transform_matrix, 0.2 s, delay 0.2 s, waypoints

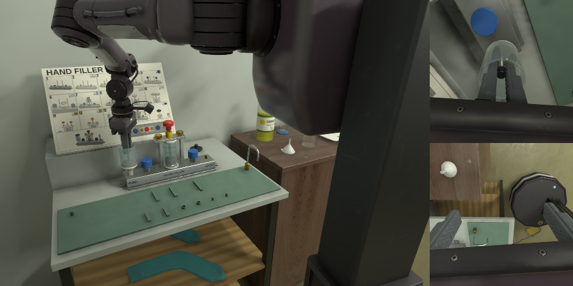R 420 -331 363, -1 0 -100, -96 -26 1, 110. L 533 390 134, 0 0 -100, -93 36 0, 11. Camera -404 382 531, 88 -28 -39, -31 -95 1
right matrix: 0.263 -0.965 -0.007 0.420 -0.965 -0.263 0.004 -0.331 -0.005 0.006 -1.000 0.363; gripper: 0.110
left matrix: -0.357 -0.934 0.004 0.533 -0.934 0.357 0.000 0.390 -0.002 -0.003 -1.000 0.134; gripper: 0.011

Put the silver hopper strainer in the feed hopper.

right matrix: 0.263 -0.965 -0.007 0.420 -0.965 -0.263 0.004 -0.332 -0.006 0.006 -1.000 0.363
left matrix: -0.358 -0.934 -0.001 0.533 -0.934 0.358 -0.002 0.391 0.002 0.000 -1.000 0.134; gripper: 0.018
